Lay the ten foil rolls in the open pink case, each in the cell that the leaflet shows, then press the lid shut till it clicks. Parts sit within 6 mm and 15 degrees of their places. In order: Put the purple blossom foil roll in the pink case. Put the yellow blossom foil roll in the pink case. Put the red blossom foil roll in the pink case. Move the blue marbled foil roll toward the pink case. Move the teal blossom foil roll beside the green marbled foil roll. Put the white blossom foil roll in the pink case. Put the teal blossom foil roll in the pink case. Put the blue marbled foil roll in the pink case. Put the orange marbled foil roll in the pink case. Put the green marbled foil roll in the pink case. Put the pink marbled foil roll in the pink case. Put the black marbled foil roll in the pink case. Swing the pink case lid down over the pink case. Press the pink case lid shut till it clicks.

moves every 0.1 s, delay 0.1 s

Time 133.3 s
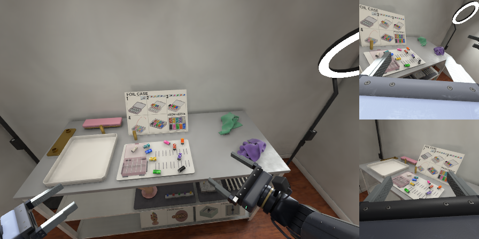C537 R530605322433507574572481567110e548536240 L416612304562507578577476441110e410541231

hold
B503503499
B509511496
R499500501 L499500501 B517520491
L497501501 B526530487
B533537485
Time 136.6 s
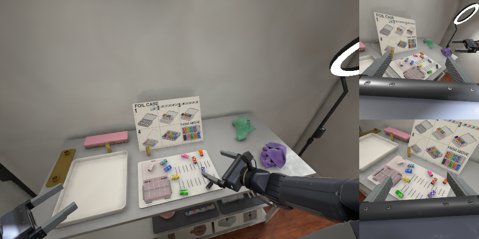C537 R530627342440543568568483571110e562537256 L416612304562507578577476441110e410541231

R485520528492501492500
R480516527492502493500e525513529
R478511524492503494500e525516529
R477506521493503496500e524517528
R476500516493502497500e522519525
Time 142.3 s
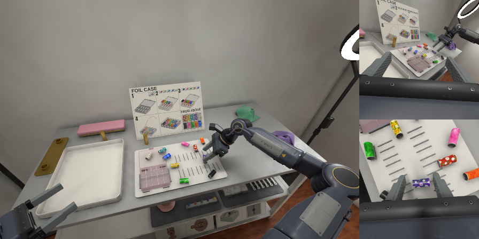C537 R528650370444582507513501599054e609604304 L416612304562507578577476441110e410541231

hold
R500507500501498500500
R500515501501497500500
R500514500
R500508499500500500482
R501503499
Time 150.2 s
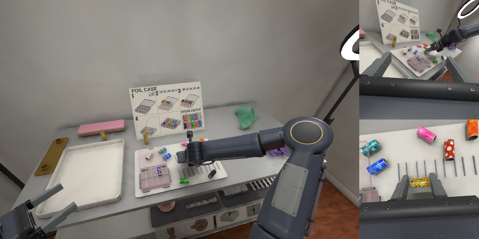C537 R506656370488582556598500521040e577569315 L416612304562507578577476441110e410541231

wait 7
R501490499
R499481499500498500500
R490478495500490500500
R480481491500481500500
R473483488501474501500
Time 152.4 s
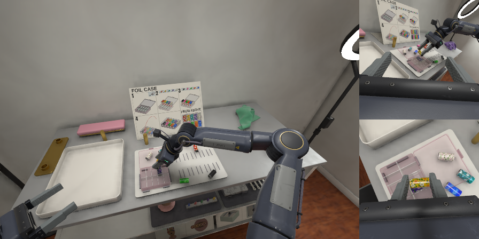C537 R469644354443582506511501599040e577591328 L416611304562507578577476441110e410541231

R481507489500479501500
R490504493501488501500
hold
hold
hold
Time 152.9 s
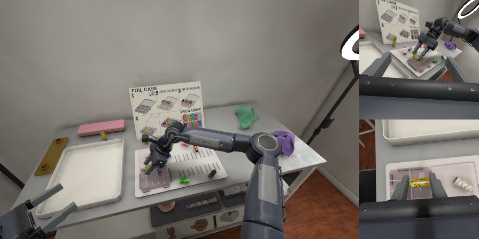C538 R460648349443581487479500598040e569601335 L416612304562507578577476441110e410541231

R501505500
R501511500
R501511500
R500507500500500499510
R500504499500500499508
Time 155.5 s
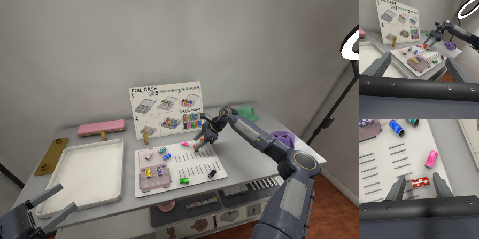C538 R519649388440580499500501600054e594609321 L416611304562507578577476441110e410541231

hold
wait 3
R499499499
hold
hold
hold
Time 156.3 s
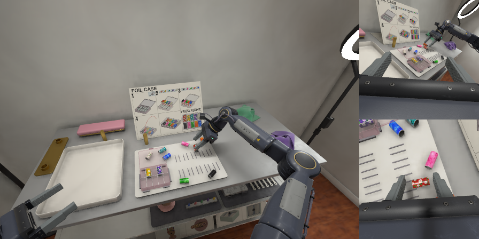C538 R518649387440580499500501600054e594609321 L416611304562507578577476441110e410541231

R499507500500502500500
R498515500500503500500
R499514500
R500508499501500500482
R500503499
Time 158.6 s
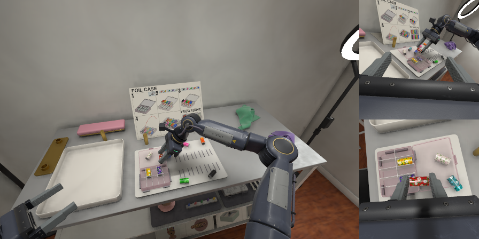C538 R472644360442581491486501599040e579600330 L416612304562507578577476441110e410541231

R456509470501495500500
R467508477501496500500e473504510
R483504488
R495500496
hold
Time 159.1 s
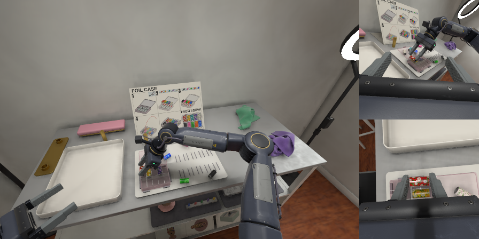C538 R454648348443581487479500598040e564601337 L416612304562507578577476441110e410541231

hold
hold
hold
R501499500
R502499500
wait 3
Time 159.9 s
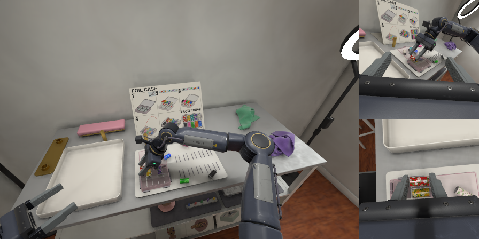C538 R455648348443581487479500598040e564601336 L416612304562507578577476441110e410541231

R501506500
R501511500
R501510500
R501507500500500500510
R501505500500500500508
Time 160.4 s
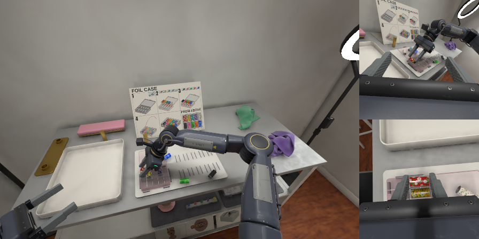C538 R455652349443581487479500598040e564603337 L416612304562507578577476441110e410541231

hold
R500500499
hold
hold
hold
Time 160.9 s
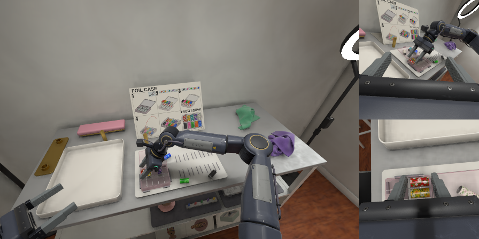C538 R455653349443581487479500598048e564604337 L416612304562507578577476441110e410541231

hold
hold
R509494507500504500500 L505506514498505504460
R517490515500507500500 L510513530496511508460
R520489519500509500500 L513517541494515511460
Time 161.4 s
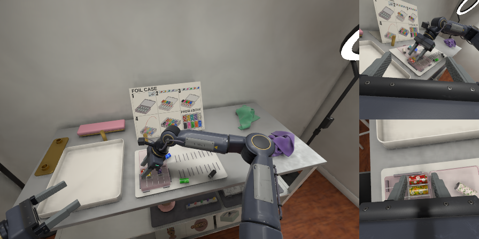C537 R457651351443581490483500598048e565603337 L418614308566511574574477437110e408541232

R520490519500509500500 L515521546494516513500
R523491521500510500500 L516523550494516514500
R525494523500511499500 L515524549495516514460
R527495525500512499500 L515525549496516515460
R527496524500512500500 L515525548497515515460
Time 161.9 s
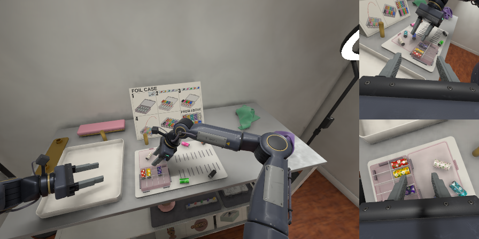C538 R470647363442582501502501600048e575598332 L426626334580535548555486418063e394550248

R527497524500512500500 L516524548497515515460
R526497525500512500500 L516523549498515515460
R523497522501510500500 L515521548499514515500
R520496518501509499500 L514522547500514515500
R518495515500508499500 L512529540501512514500
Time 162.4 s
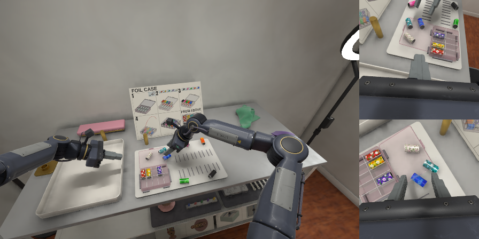C538 R483646375444582513523500597048e582595326 L434639361577559524532495405000e393563276

R516496513500507500500 L510534531501509511500
R509497508 L505523516501505506500
R503498502500501500500
L499500499
L500499499500499500500
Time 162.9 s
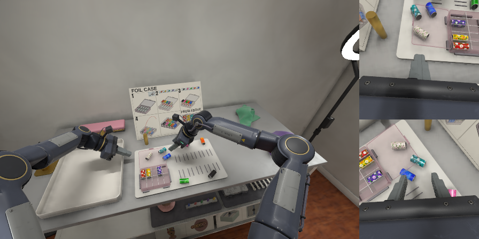C538 R489644380445582517531501595048e585594324 L438650372572568515521500402000e399574293

hold
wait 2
R499499499 L499499498
hold
hold
L500499499
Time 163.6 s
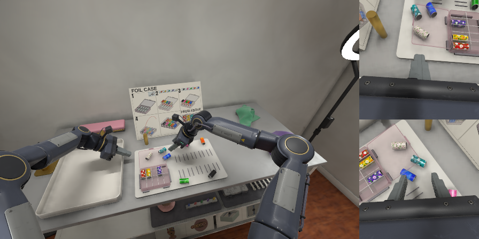C538 R488644380445582517530500595048e584594325 L438650372571568516522500402000e399573292

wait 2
L511509501
L521518503
R500500499 L522519504
L517514503
L512507502
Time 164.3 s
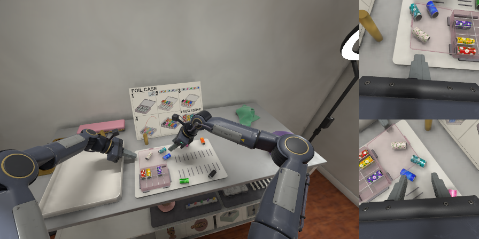C538 R488644380445582517530500595048e584594325 L444656373572568516522500402000e401576296

L507500501
L503493499
L501488497
L501482495
L502478492
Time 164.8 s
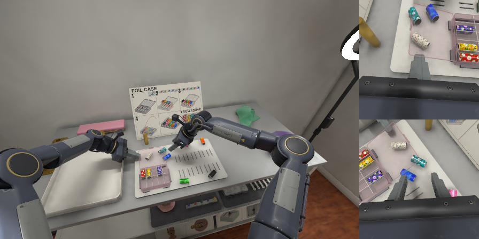C538 R488644380445582517530500595048e584594325 L448655373571568516522500402000e402575296

L505476486
L507476481
L509479477
L509484474
L508490475
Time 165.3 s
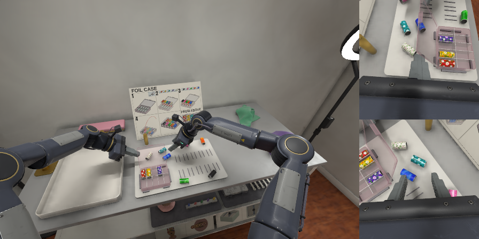C538 R488644380445582517530501595048e584594325 L451644365571568516522500402000e403565288

L506494477
L504497481
L503499485
L502501488
L500500491
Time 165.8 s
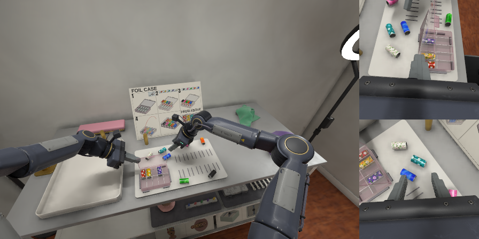C538 R488644380445582517530501595048e584594325 L454641354571568516522500402000e403558279

L489491493
L478483495
L482486498
hold
hold
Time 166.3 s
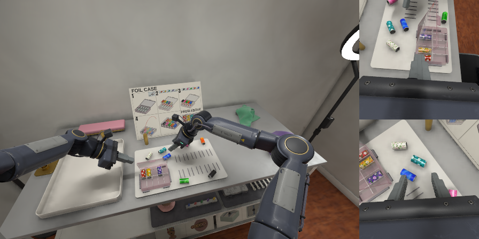C538 R488644380445582517530500595048e584594325 L447636352571568516522500402000e402556275

hold
hold
hold
R497502497496505490506 L486496493500496500500
R494505496493511480500 L471493486500492499540
R491504494492514477500 L459491482501489498540
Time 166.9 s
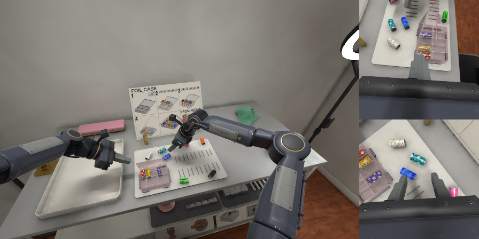C538 R487645379454587516535501594048e581591325 L443635350571568519526500403000e401555273

R492505494491517478500 L454490480501488498540
R493505494491518483500 L454489479500487499540
R493506494491518486500 L453488479500487499540
R493506493491517488500 L453488479501487499540
R493506494493516491500 L454490480501487499540
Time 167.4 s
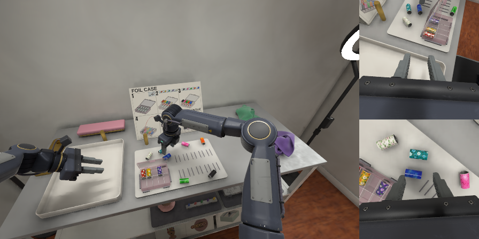C538 R483649377490599507564501577054e557582331 L418630340566566536548500412042e399549257

R495505495495514494500 L462491482500489499540
R497503496496511496500 L471493486500492499540
R498501497498506498500e492505503 L484495492501496500532
R499500499499502499500 L495498497500499500500
R501500499
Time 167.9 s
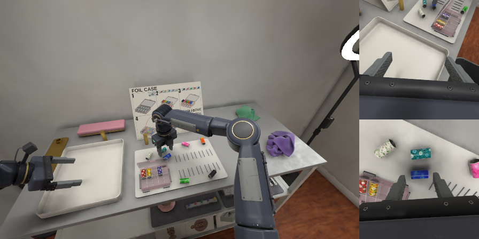C538 R481651375500600500577500563054e547584334 L402626333561564547561500421110e400547248

L501500500500500500500
R501500499
R500507500501502500500
R500515500500504500500
R500514500
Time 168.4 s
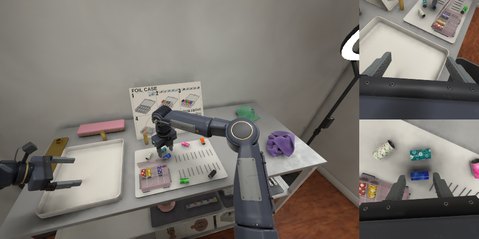C538 R481653375500600500579500562054e547584334 L402626333561564547561500421110e399547248

R501508500500501500482
R501503499
R501501499
L501499499
hold
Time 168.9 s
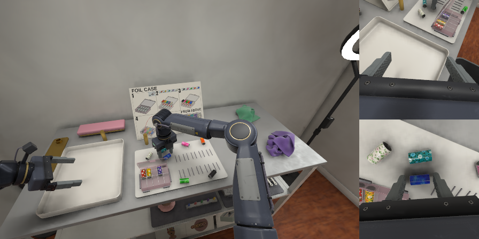C538 R481657375500600500580500560054e547586335 L402626333561564546561500421110e399547248

hold
hold
hold
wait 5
R501490499
R502482499501498501500
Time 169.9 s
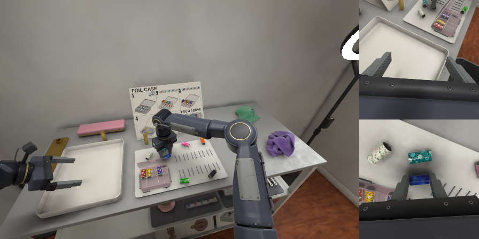C538 R481656375500600500580500560041e547586335 L402626333561564546561500421110e399547248

R505481499504491504500
R508485498507483507500
R511487498508477510500
R512490498509473512500
R513493497508471514500
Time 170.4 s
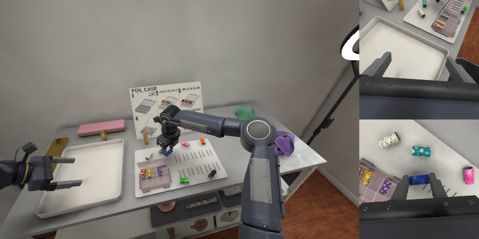C538 R484648375488599509560500580041e557581331 L402626333561564546561500421110e399547248

R513496497506471515500
R513498497505471516500e542527495
R513500497503471516500
R514502497501471516500
R514505497500472516500
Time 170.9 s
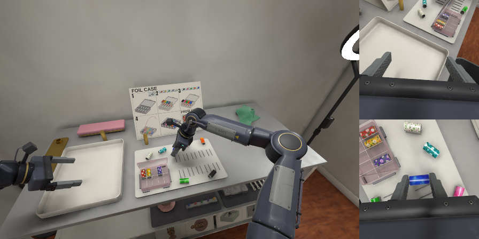C538 R491647373456590503508501600041e580591327 L402626333561564546561500421110e399547248

R511507498499478513500
R507509498499485508500
R503511498500493503500
R501514499
R500514499
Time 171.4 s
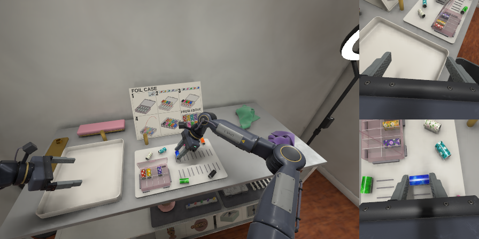C538 R495652373443581487479500598041e586607327 L402626333561564546561500421110e399547248

R500511499500500500500
R501505499
hold
hold
R500499499
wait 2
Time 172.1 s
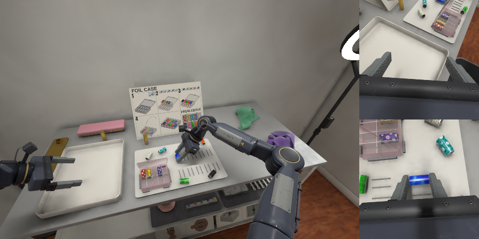C538 R495656373443581487479500598041e587610327 L402626333561564546561500421110e399547248

R500499499500500500513
hold
hold
hold
R497492502500505499500
R490479506501514498500
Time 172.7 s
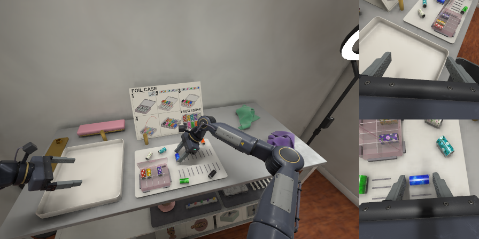C538 R495656373443581487479501598054e587610327 L402626333561564546561500421110e399547248

R483472509501523496500
R480475511500530495500
R478483512499533494500
R478492512499533494500
R478501513499534495500
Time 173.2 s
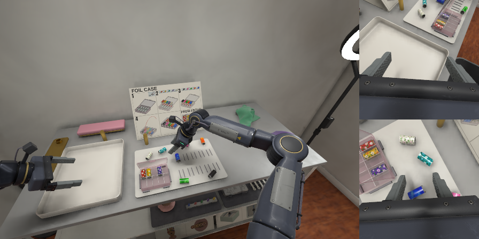C538 R486645378450586511523501597054e580592327 L402626333561564546561500421110e399547248

R479508513498534496500
R481511511497531496500e461487508
R485511509498525497500
R491508506499517498500
R497503502499508499500
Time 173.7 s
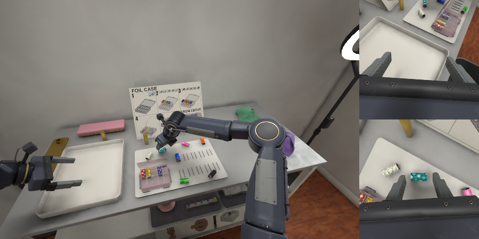C538 R476649385470590531572500569054e561581330 L402626333561564546561500421110e399547248

R500500499
hold
hold
R500508500
R499515500
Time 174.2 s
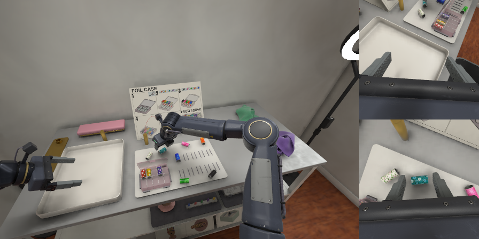C538 R474650386473591532577500564054e558581331 L402626333561564547561500421110e399547248

R500513499
R500507499500499500483
R501504499
hold
R501500499
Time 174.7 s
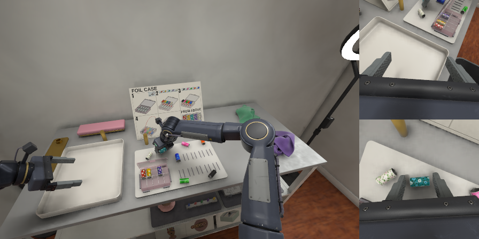C538 R474656386473591532577500564054e558584332 L402626333561564546561500421110e399547248

hold
hold
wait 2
R500490499
R501481499501499500500
R507478495502490501500
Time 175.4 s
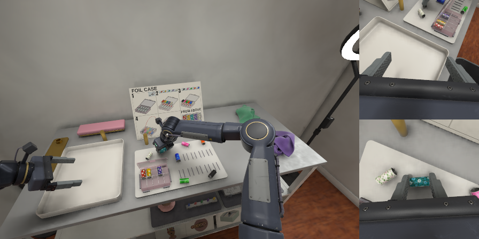C538 R474655386473591532577500564040e558583332 L402626333561564546561500421110e399547248

R514481490502480502500
R520485485502472504500
R523487479502467505500
R526492471501465505500
R528498463501464504500e542528490
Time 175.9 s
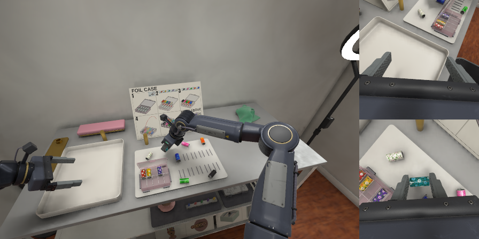C538 R482645379458588522546500589040e574584327 L402626333561564546561500421110e399547248

R530504455501464505500
R530509453499466505500
R525511460499473504500
R517511471499482502500
R508513484499491501500
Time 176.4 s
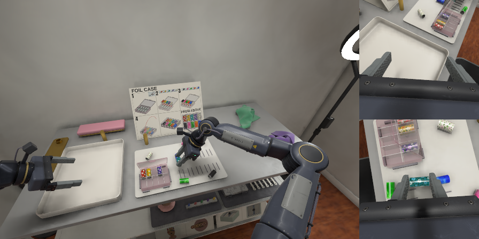C538 R496648358446584493487500599040e594598319 L402626333561564546561500421110e399547248

R502515495
R500514499
R500510499
R501506499
hold
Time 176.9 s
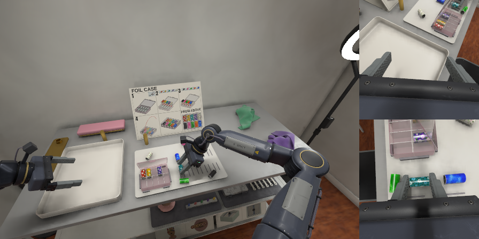C538 R498655354446583488479500598040e596603319 L402626333561564546561500421110e399547248

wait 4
R499499500
hold
hold
hold
R500499499500499500514
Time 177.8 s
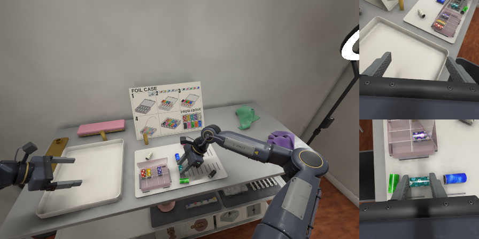C538 R498655354446583488479500598040e596604319 L402626333561564546561500421110e399547248

hold
hold
hold
hold
hold
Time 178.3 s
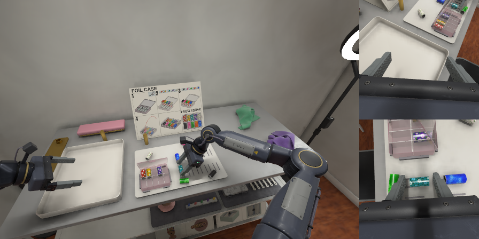C538 R498655354446583488478501598054e596604319 L402626333561564546561500421110e399547248

R496494507501503498500
R489484522501508495500
R480479534501513493500
R473482538501516492500
R466487535501517490500
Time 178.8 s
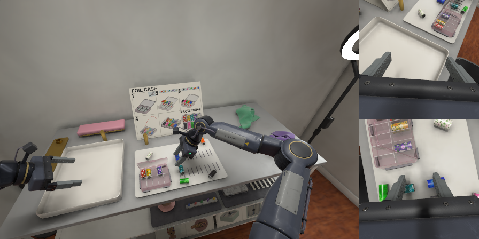C538 R492649365452587495492501600054e588598324 L402626333561564547561500421110e399547248

R460494528501518490500
R454501518500518490500
R448506509499518490500
R449507501499516491500
R456506497499513493500
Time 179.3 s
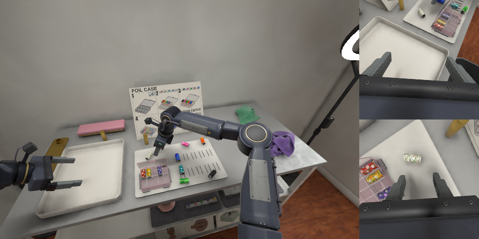C538 R468649377470595507525501597054e558589334 L402626333561564547561500421110e399547248

R471504496500509496500
R488502497500504498500
R499500499
hold
hold
hold
